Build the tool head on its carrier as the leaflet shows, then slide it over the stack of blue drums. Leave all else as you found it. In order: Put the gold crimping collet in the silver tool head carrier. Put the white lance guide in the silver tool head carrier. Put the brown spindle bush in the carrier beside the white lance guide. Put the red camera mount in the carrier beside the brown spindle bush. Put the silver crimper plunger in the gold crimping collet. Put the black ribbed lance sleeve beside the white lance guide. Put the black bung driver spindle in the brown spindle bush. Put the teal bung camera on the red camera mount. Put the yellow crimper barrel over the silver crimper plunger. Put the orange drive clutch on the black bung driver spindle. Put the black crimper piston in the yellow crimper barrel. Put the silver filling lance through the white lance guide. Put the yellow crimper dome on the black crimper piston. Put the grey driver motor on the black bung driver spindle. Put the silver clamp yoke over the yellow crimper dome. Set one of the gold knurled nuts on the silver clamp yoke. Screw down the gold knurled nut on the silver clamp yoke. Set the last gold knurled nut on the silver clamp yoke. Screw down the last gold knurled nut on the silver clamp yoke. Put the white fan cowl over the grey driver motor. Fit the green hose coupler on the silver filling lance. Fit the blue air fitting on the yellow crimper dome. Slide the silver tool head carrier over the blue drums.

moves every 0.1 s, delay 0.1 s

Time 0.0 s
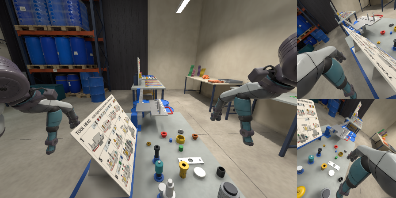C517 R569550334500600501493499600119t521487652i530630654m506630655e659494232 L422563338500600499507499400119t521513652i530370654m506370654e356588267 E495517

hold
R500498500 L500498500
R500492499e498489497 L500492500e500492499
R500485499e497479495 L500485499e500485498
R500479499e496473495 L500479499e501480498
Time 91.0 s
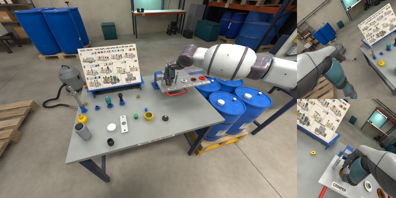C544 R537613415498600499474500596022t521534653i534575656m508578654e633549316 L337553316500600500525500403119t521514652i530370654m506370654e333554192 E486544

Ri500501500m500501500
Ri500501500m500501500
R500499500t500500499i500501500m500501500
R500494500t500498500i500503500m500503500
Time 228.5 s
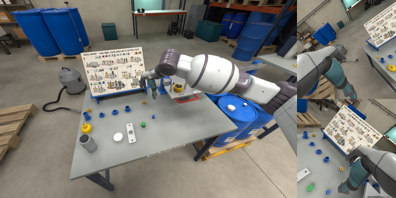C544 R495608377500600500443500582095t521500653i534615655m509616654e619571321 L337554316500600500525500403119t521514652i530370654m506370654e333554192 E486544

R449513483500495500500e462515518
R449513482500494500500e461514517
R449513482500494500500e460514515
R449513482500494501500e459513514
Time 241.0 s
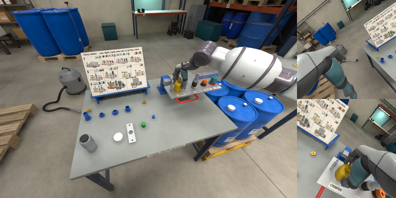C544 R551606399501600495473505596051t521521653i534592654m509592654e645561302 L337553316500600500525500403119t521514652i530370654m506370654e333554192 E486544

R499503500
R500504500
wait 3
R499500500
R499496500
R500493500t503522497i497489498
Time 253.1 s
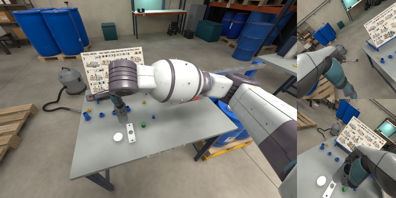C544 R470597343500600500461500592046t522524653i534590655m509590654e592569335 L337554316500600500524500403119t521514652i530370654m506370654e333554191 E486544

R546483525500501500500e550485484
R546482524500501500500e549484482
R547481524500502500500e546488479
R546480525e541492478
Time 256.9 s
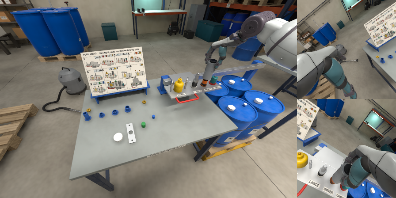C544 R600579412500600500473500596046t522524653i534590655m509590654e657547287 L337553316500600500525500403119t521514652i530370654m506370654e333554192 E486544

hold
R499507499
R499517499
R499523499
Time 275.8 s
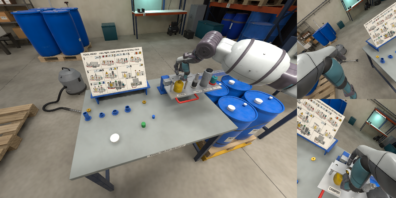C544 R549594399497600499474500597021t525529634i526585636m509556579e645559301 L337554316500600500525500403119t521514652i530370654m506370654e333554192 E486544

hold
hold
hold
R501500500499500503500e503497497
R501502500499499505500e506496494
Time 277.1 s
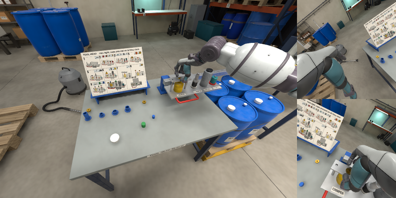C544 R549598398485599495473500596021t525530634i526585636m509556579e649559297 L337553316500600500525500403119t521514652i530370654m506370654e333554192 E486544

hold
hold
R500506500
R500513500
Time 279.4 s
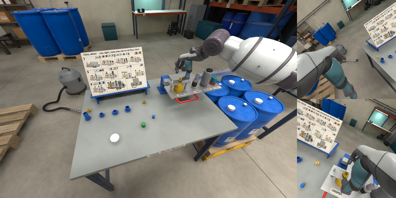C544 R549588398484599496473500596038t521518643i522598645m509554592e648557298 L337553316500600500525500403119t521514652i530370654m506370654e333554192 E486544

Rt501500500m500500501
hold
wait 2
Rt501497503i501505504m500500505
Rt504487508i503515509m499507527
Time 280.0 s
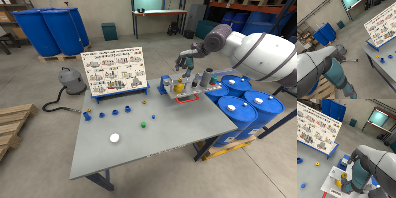C544 R549587398484599495473500596038t522518643i522598645m509554593e648557299 L337553316500600500525500403119t521514652i530370654m506370654e333554192 E486544

Rt497478509i504520509m498535552
Rt498476506i508522505m499565552
Rt497483501i507516500m498561530
Rt501492500i507508499m504541508
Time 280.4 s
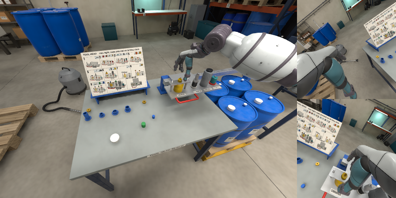C544 R549587398484599495473500596101t521492653i529626655m506602653e648557299 L337553316500600500525500403119t521514652i530370654m506370654e333554192 E486544

Rt500496499m503518500
hold
Ri500501500
Rm500501500
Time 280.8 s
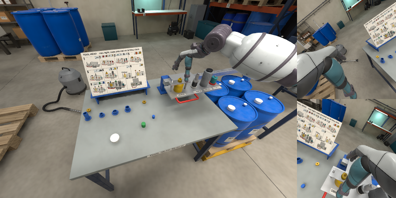C544 R549587398484599495473500596119t522487652i534630654m509629655e648557299 L337553316500600500525500403119t521514652i530370654m506370654e333554192 E486544

hold
R496500500t500507502i500498501m500497500e499497502
R488499499500503499500t500511502i500495501m500493500
R476501498500506498500t500512501i500492500m500490500
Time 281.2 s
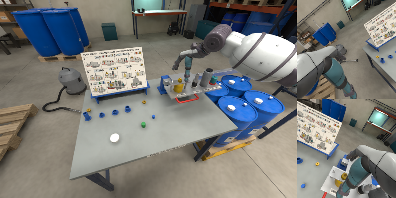C544 R548587398484599495474500596118t522490653i533627655m509628655e647557300 L337553316500600500525500403119t521514652i530370654m506370654e333554192 E486544

R463509496500509498500t500510500i500490500m500489500
R455518497501511497500t500509499i500490499m500489500
R454528500501512496500t500509500i500490500m500490500
R457536503501512496500t500510500i500490500m500490500e463521528
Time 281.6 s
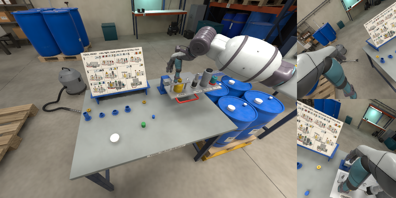C544 R535591397487599497485501599093t522503653i533615655m509616654e639561308 L337554316500600500525500403119t521514652i530370654m506370654e333554192 E486544

R460542505501513497500t500511500i500490500m500489500e461522526
R463544506501513497500t500510500i500490500m500489500e461524523
R465546507501513496500t500503500i500495500m500494500e459525521
R466546508501513496500t500504500i500497500e457526519
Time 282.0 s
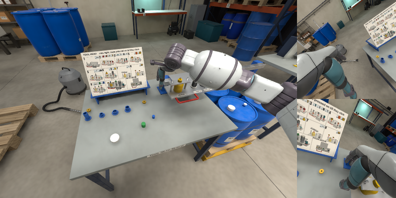C544 R517607399491600500504500600067t522515653i533602655m509602655e623571319 L337553316500600499525500403119t521514652i530370654m506370654e333554192 E486544

R467547508501513496500t500498500m500499500e456526516
R468549507501513496500t500501500i500496500m500496500e454526514
R468547508502513496500t500501500i500499500m500499500e452525512
R470545507502513496500t500513499i500494500m500494499e453524509
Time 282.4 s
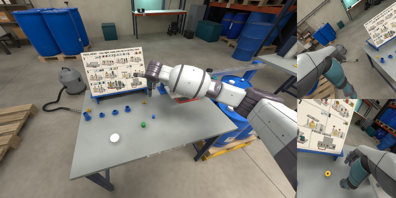C544 R502630403497600502526499597061t522516653i533598655m509598655e599584327 L337554316500600500525500403119t521514652i530370654m506370654e333554192 E486544

R473541506501511497500t500501500i500499500m500499500e457521507
R480533505501508498500t499500500e467516504
R489522503501505498500i500501500m500501500
R497511501
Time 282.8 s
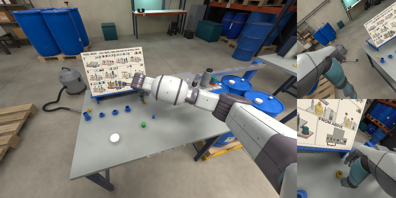C544 R493644405501600503539497592055t521521653i533596655m509596654e587590329 L337554316500600499525499403119t521514652i530370654m506370654e333554192 E486544

R500505500
hold
hold
hold
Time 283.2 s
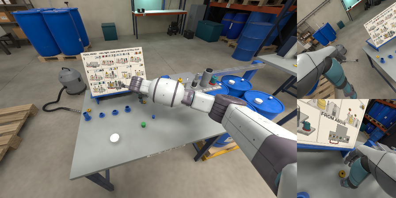C544 R491647406502600504540496591056t521520653i533596655m509596654e584592329 L337553316500600500525500403119t521514652i530370654m506370654e333554192 E486544

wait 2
R500510500t500504500i500497500m500497500
R500519500t500507500i500493500m500494500
R499522500t500510500i500490500m500491500
R499516501t500501500i500497500
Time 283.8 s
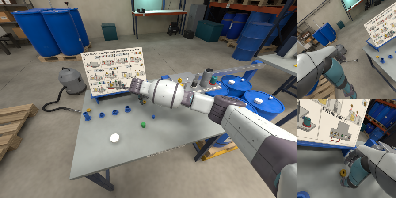C544 R492652406502600504540496591046t521525653i533591655m509592654e583594328 L337553316500600500525500403119t521514652i530370654m506370654e333554192 E486544

R500510500t501503499i500498499m500499500
Rt500501500i500498500m500500501
Rt500504500i500495500m500497500
Rm500495500
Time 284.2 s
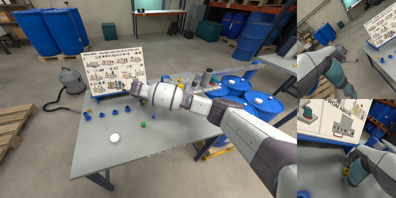C544 R491656406502600504540496591040t521528653i533588654m509588654e583596328 L337553316500600500525500403119t521514652i530370654m506370654e333554192 E486544

R501502501500501500500t500501500i500499500m500499500
Rt501506499i500498499m500498499
R500501500t501510498i500496499m500496499
R500500500t501513497i500495499m500495498
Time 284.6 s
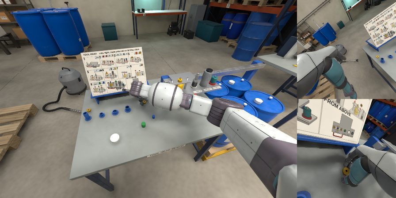C544 R491656406502600503541496591034t521530653i533584654m509585654e583596328 L337554316500600500525500403119t521514652i530370654m506370654e333554192 E486544

Rm500496499e501496502
Rt500506499i500496499m500497499
hold
R500499500m500496499
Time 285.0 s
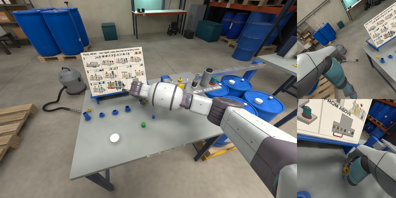C544 R491656406502600504541496591022t522538651i534581654m509581653e583595328 L337553316500600500525500403119t521514652i530370654m506370654e333554192 E486544

Rt500506499i499496500
hold
Rt501507498m500496499
R500498500t501508498i499495499
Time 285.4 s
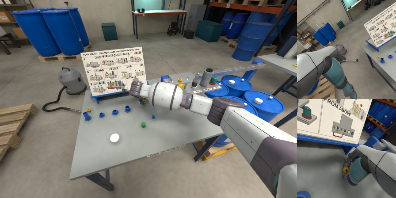C544 R491655406502600504541496591022t522538652i533580654m509580653e583595328 L337553316500600500525500403119t521514652i530370654m506370654e333554192 E486544

R500492500m499495499
R500485500
R500480500
R500479500
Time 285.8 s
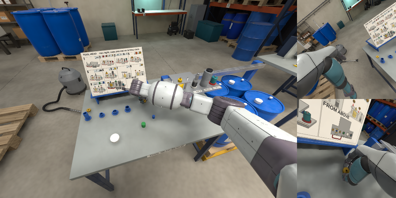C544 R491652406502600504541496591021t522538652i533579654m509580654e584594328 L337553316500600500525500403119t521514652i530370654m506370654e333554192 E486544

R500485500
hold
hold
hold
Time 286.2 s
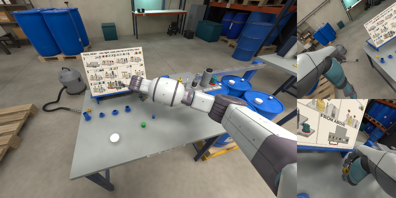C544 R491646406502600504541496591021t522538652i533579654m508579654e584592329 L337553316500600500525500403119t521514652i530370654m506370654e333554192 E486544

R500490500500497500500
R501478499500494500500e509488503
R504464499500492500500e515480505
R507456497500490500500e520477504
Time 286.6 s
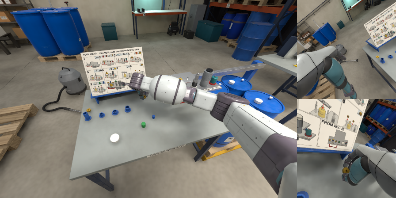C544 R492640406502600504536496593021t522538652i533579654m508579654e586590330 L337554316500600500524500403119t521514652i530370654m506370654e333554192 E486544

R511450496500488500500e525476502
R515449494500487500500e529474500
R520450492499487500500t500509498
R524451491499487501500
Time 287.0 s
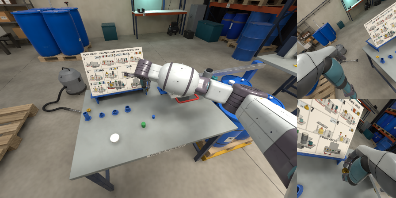C544 R497619404501600505519495598017t522541651i533577654m508578653e596579331 L337554316500600500524500403119t521514652i530370654m506370654e333554192 E486544

R528454490499488501500t499504500i500498500m500495499
R532457489499488500500m500494498e540476487
R535460488499487500500i500498500m500493498e542475483
R538462489499487500500t499506499i500498500m500493498e543477479
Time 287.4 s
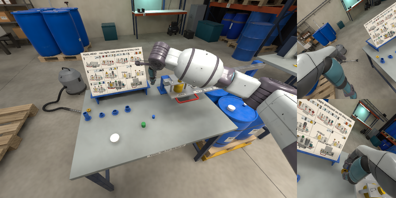C544 R509600399500600505500495600014t522542652i533574653m508578654e612570326 L337553316500600500524500403119t521514652i530370654m506370654e333554192 E486544

R543469490499487500500t499507498e545480474
R547477492499487501500i500498499m500493497e547481469
R546486494500489501500t499507498m500491497
R542494496500491501500
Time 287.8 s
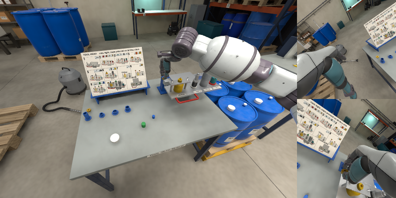C544 R530588395499600505479495598011t522543652i532571653m509578655e635559312 L337553316500600500524500403119t521514652i530370654m506370654e333554192 E486544

R529501498499493500500
R515504499499496500500
R505504500
hold
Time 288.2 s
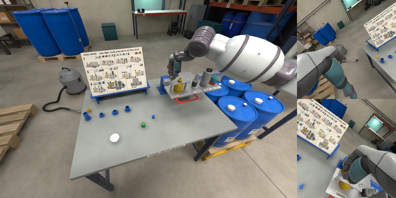C544 R538588394499600504473496596011t522543652i532571652m509578655e641558306 L337553316500600500525500403119t521514652i530370654m506370654e333554192 E486544

hold
hold
hold
R501501501500500502500
R502503501499500504500
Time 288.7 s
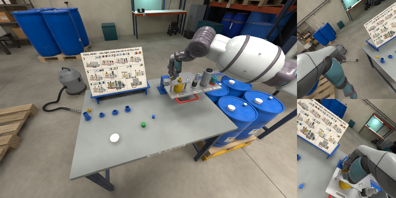C544 R538589394499600504473496596011t522543652i532571652m509578655e642558306 L337553316500600500525500403119t521514652i530370654m506370654e333554192 E486544

R502507500
R501510500500500502500
R499514500
R498516500
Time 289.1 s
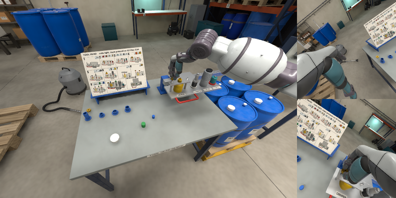C544 R539591395494600505473494596011t521543652i533571652m509578655e643559304 L337553317500600500525500403119t521514652i530370654m506370654e333554192 E486544

R499514499t501507498i500499500m500492496
Rt501504499i500499501m500494497
hold
Rt501505498i500499500m500494497
